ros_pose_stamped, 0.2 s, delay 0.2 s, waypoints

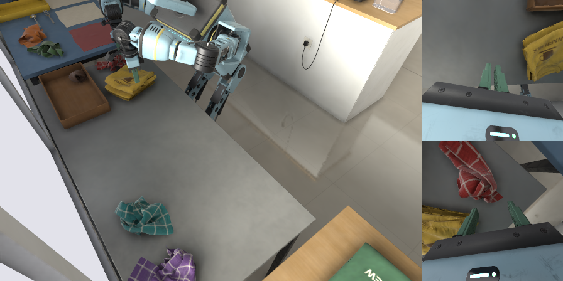R 357 -294 102, 0 -2 -100, -79 -61 1, 65. L 541 141 221, 0 0 -100, -42 -91 0, 8. Base. Camera 1006 1057 954, -46 -46 -76, -71 71 0
right_pose: {position: {x: 0.3571, y: -0.2943, z: 0.1020}, orientation: {x: 0.897, y: -0.442, z: 0.004, w: 0.008}}
right_gripper: {position: 0.0647}
left_pose: {position: {x: 0.5410, y: 0.1409, z: 0.2215}, orientation: {x: 0.976, y: -0.216, z: -0.001, w: 0.001}}
left_gripper: {position: 0.0082}
base: {forward: 0.0000, left: 0.0000, turn_left: 0.000}

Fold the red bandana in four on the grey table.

right_pose: {position: {x: 0.3479, y: -0.2936, z: 0.0840}, orientation: {x: 0.866, y: -0.500, z: 0.003, w: 0.008}}
right_gripper: {position: 0.0617}
left_pose: {position: {x: 0.5410, y: 0.1409, z: 0.2216}, orientation: {x: 0.976, y: -0.217, z: -0.002, w: -0.001}}
left_gripper: {position: 0.0091}
base: {forward: -0.0001, left: -0.0003, turn_left: 0.000}
